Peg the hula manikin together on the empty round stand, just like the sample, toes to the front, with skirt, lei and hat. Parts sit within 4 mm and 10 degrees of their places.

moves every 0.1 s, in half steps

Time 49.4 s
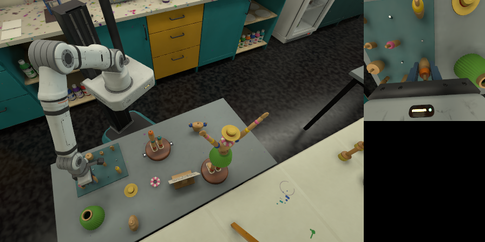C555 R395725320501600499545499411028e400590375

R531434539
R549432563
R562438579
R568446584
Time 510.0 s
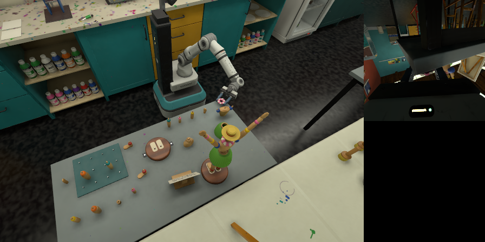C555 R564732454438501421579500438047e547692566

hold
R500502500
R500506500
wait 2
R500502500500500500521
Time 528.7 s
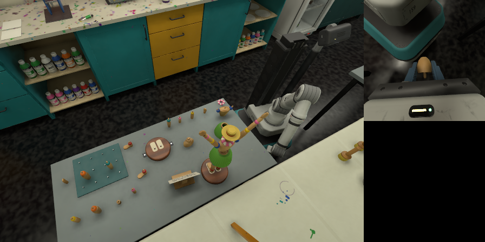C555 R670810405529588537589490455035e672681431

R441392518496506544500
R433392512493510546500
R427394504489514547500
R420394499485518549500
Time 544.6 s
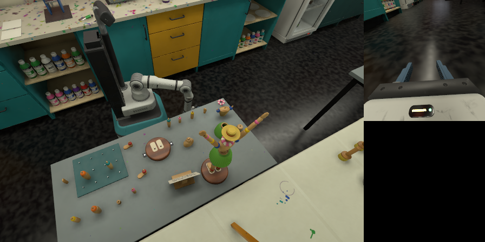C555 R559894569576537554558499419063e507779538

B485500500
B470500500
B459500500
B455500501
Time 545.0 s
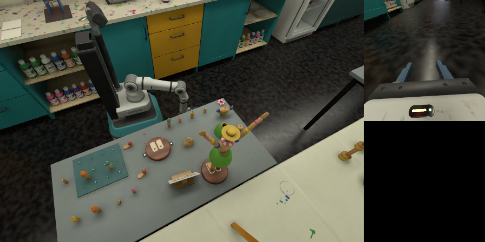C555 R545894564576537554558500419063e496779534

B458500501
B469500501
B484500500
B495500497
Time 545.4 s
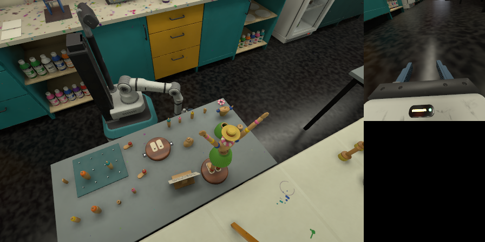C555 R536894560576537554558499419063e484779529

B499500491
B499500481
B500500468
R500500497 B501499458
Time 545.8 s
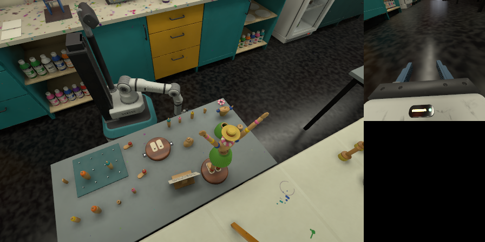C555 R536894554578537551555499416063e484779526

B501499448
B500498440
B500497431
R500500497 B501496422
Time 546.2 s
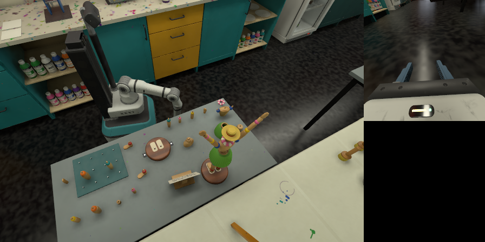C555 R539894533584537540544499410063e483779514

B501494414
B501493408
B501490402
R500500497500502500500 B502488399
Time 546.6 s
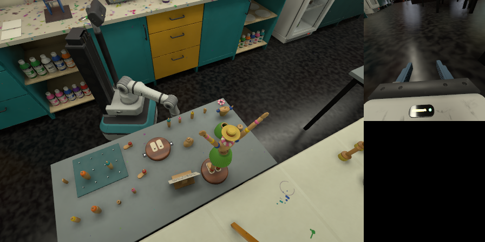C555 R537894505589537525527500404063e478779493

B502486395
B503483393
B503480391
B504478391
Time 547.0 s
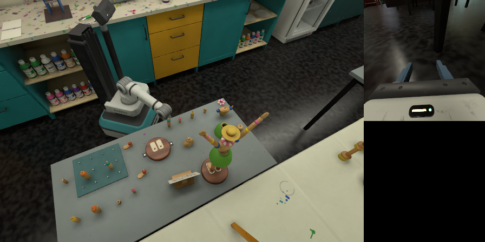C555 R525894461593537498498499400063e467779470

B505475395
B505473399
R500500500 B507469407
B506467412
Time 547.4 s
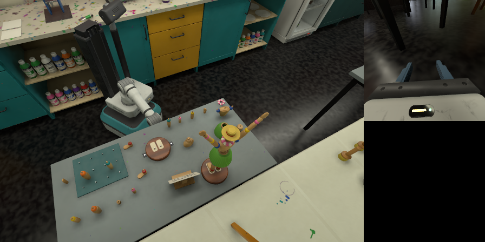C555 R504894424589537473471500404063e450779448

B504464414
B503461419
B503458427
B503455433
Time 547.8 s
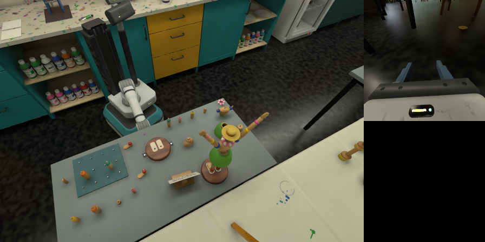C555 R480894397580537453450499413063e432779433

B502453440
R501500502 B501450448
B500449455
B500447464
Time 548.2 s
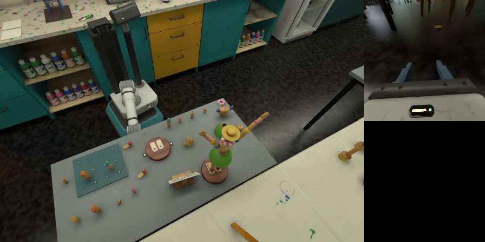C555 R462894383573537442438500422063e418779424

R501500502500498500500 B500445471
B499444479
B497443487
B496442493
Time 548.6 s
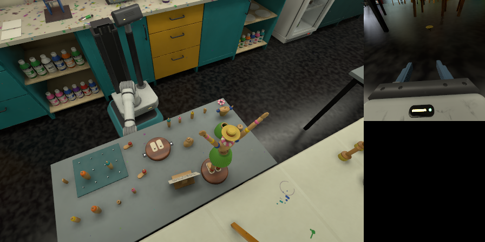C555 R453894377569537438433500426063e411779421

R502498499 B496442494
B500441497
B508441499
R501502502 B517441508
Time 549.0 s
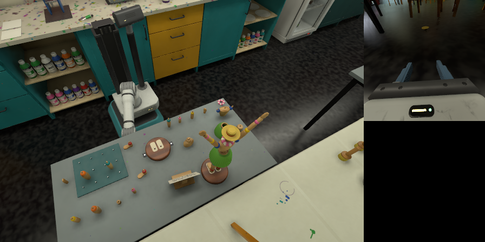C555 R450894372567537435431500428063e410779417

B524442513
B530442515
B536442517
B542443518
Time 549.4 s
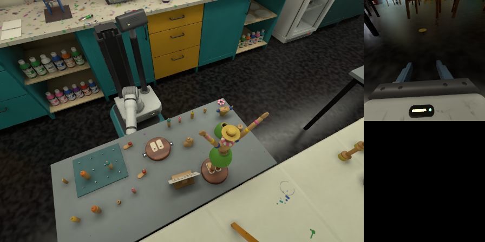C555 R456894359566537435430500429063e416779405

B547443518
B550444518
B552445519
B554446519
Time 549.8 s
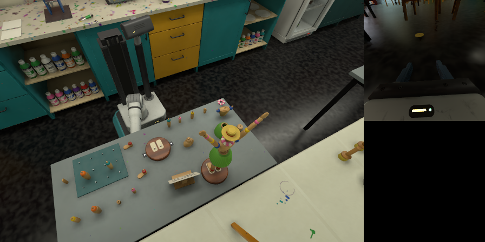C555 R468894337566537435430500429063e427779385

B554447519
B552447519
B549448519
B545449519
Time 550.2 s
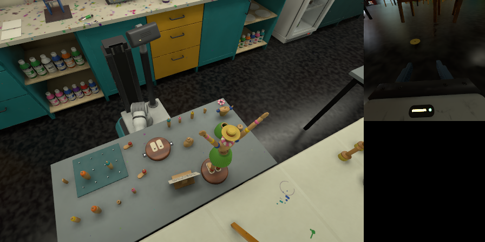C555 R480894317566537435430500429063e439779365

B541449519
B535450520
B528450520
R501498502 B521450520
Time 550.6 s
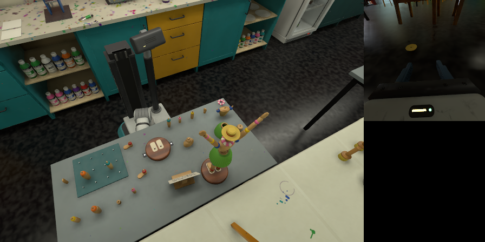C555 R487894304566537435430500429063e447779350

B513451520
B505451520
hold
hold
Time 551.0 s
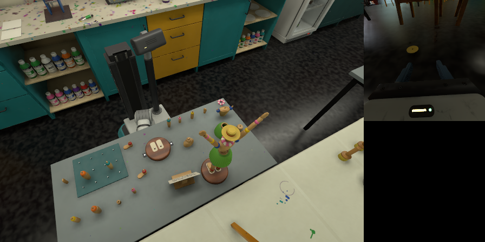C555 R492894303567537436431500427063e451779347

hold
R499500498
hold
hold
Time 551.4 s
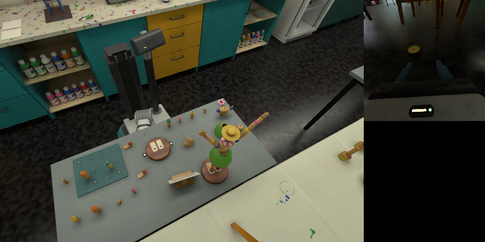C555 R493894303568537437432500427063e452779348

hold
R524510492500498500526 B500500500
R551524481498496501500
R576536471498494504500
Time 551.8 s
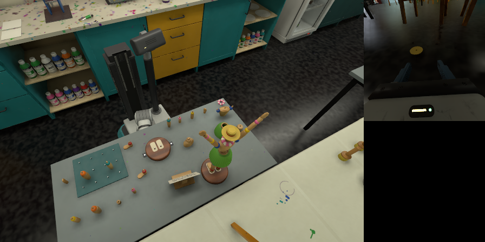C555 R502897300570537439434499425074e457782348

R591542464498494507500
R596544458501500504500
R594540462504504502500
R576530471506506501500
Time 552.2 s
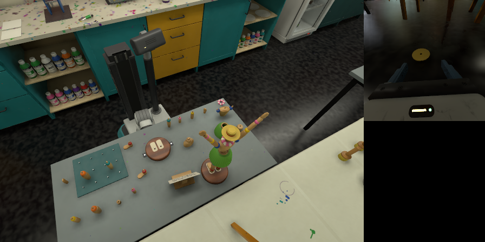C555 R522906292569540439434498425089e469794355

R551522481506506501500
R528512491
hold
hold
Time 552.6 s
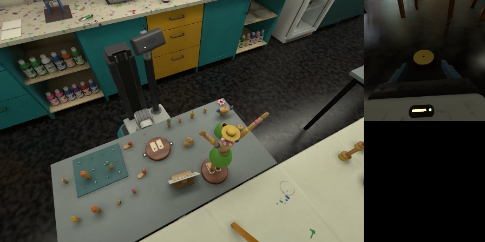C555 R526909291567541438433499426089e473798359

R500498500
R503500498
R513506490
R522512480
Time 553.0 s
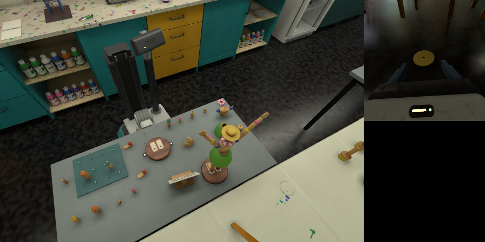C555 R528909289567541438433499426089e473800359

R530514474
R532512473
R526508477
R519504482
